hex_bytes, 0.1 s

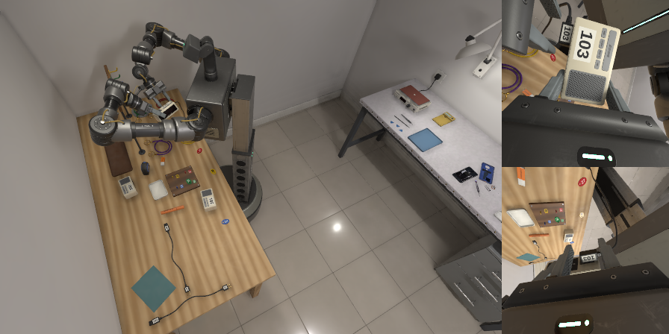R -430 1068 1113, 52 79 -32, 68 -15 72, 46. L -438 1044 1017, 73 67 9, 56 -52 -65, 70. Base. Camera 1450, 3 83 55, 100 -3 0

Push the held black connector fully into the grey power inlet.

80080080080080080093F7BC82C7AF8868177FD74E800800800
